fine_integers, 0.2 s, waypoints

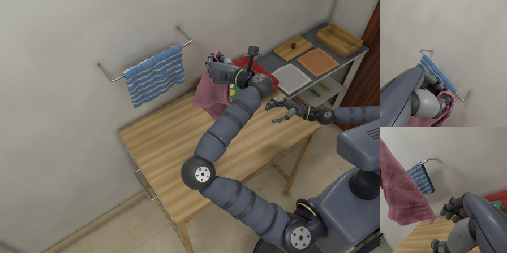R 517 -92 1021, 21 94 -27, 93 -11 36, 49, tips 15 15 124, 21 79 125, 4 79 125, -13 80 122, -28 82 110. L 622 112 1376, 85 -43 -29, -45 -89 0, 0, tips 19 -48 121, 21 -59 126, 4 -51 123, -13 -50 122, -27 -52 109. Base. Camera -53 549 2099, 53 -24 -81, -50 -86 -8
51671,-9154,102144,-13837,-16223,-14367,4862,1463,1513,12402,2107,7862,12523,402,7886,12518,-1263,7965,12181,-2779,8151,10969,62208,11222,137627,22564,-5392,16768,0,1907,-4789,12131,2105,-5854,12608,435,-5149,12305,-1264,-5023,12176,-2732,-5241,10939,0,0,0

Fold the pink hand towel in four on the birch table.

51864,-8468,102572,-14865,-15241,-15042,5183,1463,1313,12402,2105,7990,12523,403,8009,12517,-1263,8165,12181,-2779,8351,10969,63038,10727,137525,22762,-4929,17071,36,2099,-7862,10086,1889,-3242,11369,492,-4368,11906,-1264,-5063,12177,-2724,-5237,10940,4,0,0
